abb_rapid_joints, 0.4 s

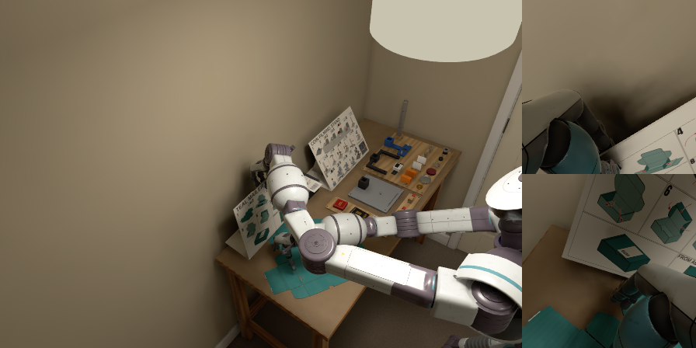R joints 71 -5 -60 68 13 -85 70, 792 232 40, -6 8 -99, 98 -21 -7, 119, tips 22 -13 151, 30 129 154, 6 130 154. L joints 106 23 -77 59 59 -75 45, 981 138 309, -7 -1 -100, -99 -15 7, 0, tips 21 -47 153, 29 -63 155, 5 -64 154. Torso joints 511. Base. Camera 35 973 1493, 56 -49 -66, -71 -70 -8
T_ROB_R: MoveAbsJ [70.9,-4.6,-60.2,68.2,12.9,-85.1,69.9], vmax, fine, tool0;
T_ROB_R: g_MoveTo 119.0;
T_ROB_R: Set_thumb [21.6,-13.4,151.3];
T_ROB_R: Set_index [29.9,129.0,153.8];
T_ROB_R: Set_middle [6.2,130.4,154.4];
T_ROB_L: MoveAbsJ [105.9,23.2,-77.3,59.2,58.9,-74.5,45.0], vmax, fine, tool0;
T_ROB_L: g_MoveTo 0.0;
T_ROB_L: Set_thumb [21.3,-46.7,152.6];
T_ROB_L: Set_index [29.3,-63.3,154.7];
T_ROB_L: Set_middle [5.1,-64.3,153.6];
Set_torso [510.9];
Set_base [0.0,0.0,0.0];

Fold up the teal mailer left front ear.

T_ROB_R: MoveAbsJ [71.4,-5.5,-61.2,65.9,12.4,-85.3,73.6], vmax, fine, tool0;
T_ROB_R: Set_thumb [21.4,-13.0,152.0];
T_ROB_R: Set_index [29.9,129.7,154.4];
T_ROB_R: Set_middle [6.2,130.5,154.3];
T_ROB_L: MoveAbsJ [106.0,23.2,-77.3,59.2,59.0,-74.6,45.0], vmax, fine, tool0;
T_ROB_L: Set_thumb [27.5,-79.7,137.6];
T_ROB_L: Set_index [28.6,-41.6,144.6];
T_ROB_L: Set_middle [6.4,-54.2,148.3];
Set_base [0.0,-0.1,0.0];
